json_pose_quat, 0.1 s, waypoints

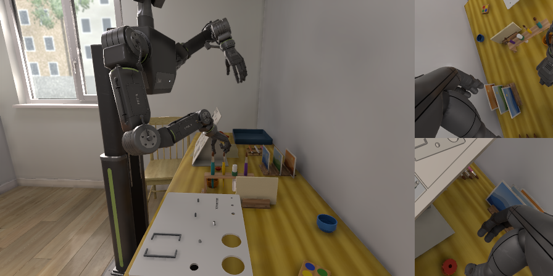R 353 70 100, -2 12 -99, 86 50 5, 40, tips 13 13 104, 20 65 105, 5 66 105, -8 34 55, -18 33 50. L 402 103 440, 6 47 -88, -56 74 36, 81, tips 13 10 103, 18 -89 104, 3 -90 105, -11 -90 102, -24 -88 86. Base. Camera 472 -848 406, -19 95 -25, 98 19 0
{"right": {"position": [0.353, 0.070, 0.100], "rotation": [0.038, -0.497, -0.865, -0.049], "gripper": 0.040, "thumb": [0.013, 0.013, 0.104], "index": [0.020, 0.065, 0.105], "middle": [0.005, 0.066, 0.105], "ring": [-0.008, 0.034, 0.055], "little": [-0.018, 0.033, 0.050]}, "left": {"position": [0.402, 0.103, 0.440], "rotation": [0.102, -0.279, 0.928, 0.224], "gripper": 0.081, "thumb": [0.013, 0.010, 0.103], "index": [0.018, -0.089, 0.104], "middle": [0.003, -0.090, 0.105], "ring": [-0.011, -0.090, 0.102], "little": [-0.024, -0.088, 0.086]}, "base": [0.000, 0.000, 0.000]}

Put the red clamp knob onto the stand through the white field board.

{"right": {"position": [0.343, 0.074, 0.052], "rotation": [0.001, -0.443, -0.896, 0.000], "ring": [-0.008, 0.034, 0.056]}, "left": {"position": [0.403, 0.102, 0.440]}, "base": [0.000, 0.000, -0.001]}
